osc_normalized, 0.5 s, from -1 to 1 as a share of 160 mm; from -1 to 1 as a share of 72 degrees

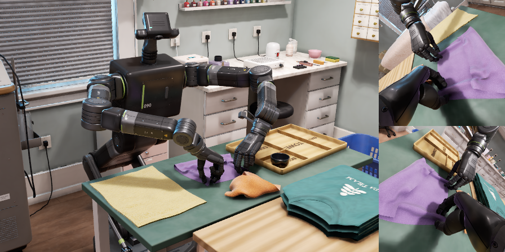R 577 -79 15, 0 0 -100, 19 98 0, 17, tips 15 28 125, 24 59 126, 6 60 125, -10 41 66, -22 39 59. L 587 70 15, 0 0 -100, -16 99 0, 20, tips 15 -27 125, 24 -62 126, 6 -62 125, -10 -40 66, -21 -39 60. Base. Camera 1704 -1001 738, -76 56 -34, 59 81 1

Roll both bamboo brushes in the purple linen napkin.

[0.007, 0.035, -0.004, 0.000, 0.000, 0.000, 1.00, 0.000, 0.050, 0.001, -0.002, -0.061, -0.007, 0.000, -0.056, 0.001, 0.000, 0.000, 0.000, 0.000, 0.000, 0.000, 0.010, -0.032, -0.004, 0.000, 0.000, 0.000, 1.00, -0.004, -0.055, 0.003, -0.002, 0.056, 0.003, 0.000, 0.057, 0.004, 0.000, 0.000, 0.000, 0.000, 0.000, 0.000, 0.000, 0.000, 0.000]
